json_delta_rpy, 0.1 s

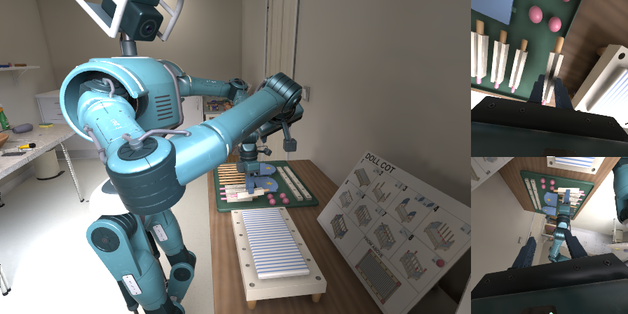R 434 -98 1160, 3 80 -60, -88 -26 -40, 56. L 374 112 882, 4 -4 -100, 31 -95 6, 21. Base. Camera 360 -794 1352, -4 94 -35, 100 4 0

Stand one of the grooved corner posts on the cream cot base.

{"right": {"position": {"x": 5.1, "y": 5.3, "z": -15.3}, "rotation": {"roll": 1.3, "pitch": -1.8, "yaw": 3.0}, "grip": 0.32}, "left": {"position": {"x": 3.0, "y": -4.4, "z": 7.1}, "rotation": {"roll": -1.7, "pitch": -0.9, "yaw": 3.9}, "grip": 0.00}}
